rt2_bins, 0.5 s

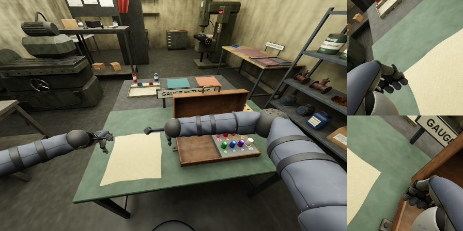R 527 25 162, 0 0 -100, 100 9 0, 64, tips 15 8 124, 21 87 125, 4 87 125, -12 88 122, -28 90 109. L 503 364 126, 0 0 -100, -99 -12 0, 66, tips 15 -7 124, 21 -87 125, 4 -87 125, -13 -88 122, -27 -88 110. Base. Head 0 42. Camera 134 0 682, 74 0 -67, 0 -100 0

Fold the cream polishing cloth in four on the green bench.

0 133 193 68 128 128 133 80 128 128 128 128 128 128 128 128 128 128 128 128 128 128 128 128 133 84 128 128 128 81 128 128 128 128 128 128 128 128 128 128 128 128 128 128 128 128 128 128 128 128
